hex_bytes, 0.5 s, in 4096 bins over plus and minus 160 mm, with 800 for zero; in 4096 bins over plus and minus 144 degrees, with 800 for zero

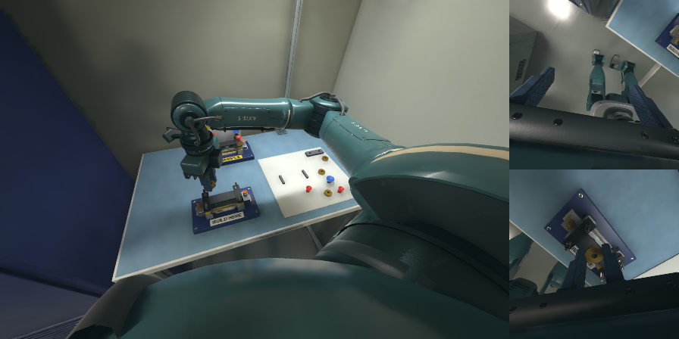R -123 362 304, 1 100 -1, 18 0 98, 24. L -332 141 20, 0 100 0, 82 0 57, 110. Base. Head -34 46. Camera 478, 0 71 70, 100 0 0

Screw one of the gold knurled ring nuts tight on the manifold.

9367BE8717FD80379EFFF800800800800800800000800800800800800
